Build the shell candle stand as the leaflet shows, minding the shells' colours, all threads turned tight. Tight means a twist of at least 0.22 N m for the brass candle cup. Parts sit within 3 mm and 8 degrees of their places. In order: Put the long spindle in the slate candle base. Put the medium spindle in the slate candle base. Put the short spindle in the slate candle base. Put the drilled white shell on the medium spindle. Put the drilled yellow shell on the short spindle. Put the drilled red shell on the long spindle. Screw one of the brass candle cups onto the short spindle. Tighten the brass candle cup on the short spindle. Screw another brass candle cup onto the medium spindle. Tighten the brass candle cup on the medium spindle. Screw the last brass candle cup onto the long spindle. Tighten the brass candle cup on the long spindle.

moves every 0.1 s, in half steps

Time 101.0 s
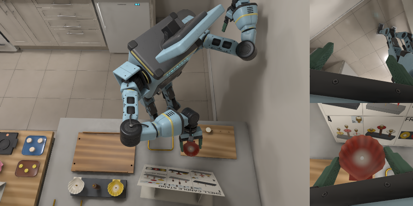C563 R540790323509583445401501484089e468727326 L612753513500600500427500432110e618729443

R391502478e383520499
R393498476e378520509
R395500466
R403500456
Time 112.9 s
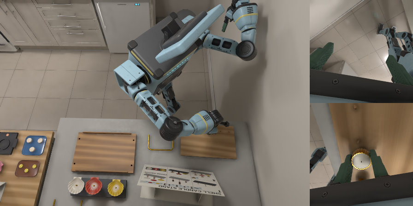C563 R580836367501600500510500400035e514751340 L612753513500600500427500432110e618730443

hold
hold
R500482500500500500494
R500462500
R500434500500498500500
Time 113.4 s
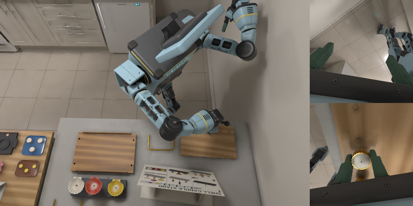C563 R580832367501600500510499400035e513749340 L612753513500600500427500432110e618730443

R496414498501496501500
R490398493500490500500
R482398489500484500500
R479396486501480501500
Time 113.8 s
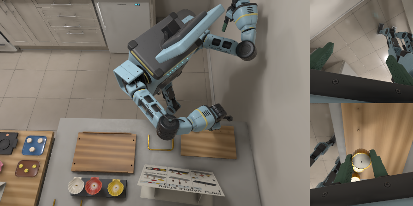C563 R578812366501600500517499401035e508738337 L612753513500600500427500432110e618730443

R477398486501478501500
R467404479499476501500e457448488
R452416468499476501500e444454483
R435436456501474501500e425470474
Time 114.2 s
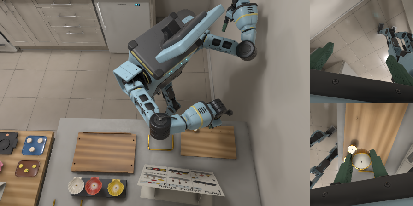C563 R572794362501600499532499405035e498728334 L612753513500600500427500432110e618730443

R422456450501472501500
R415478445501474501500
R412492442500476500500
R412500442500476500500
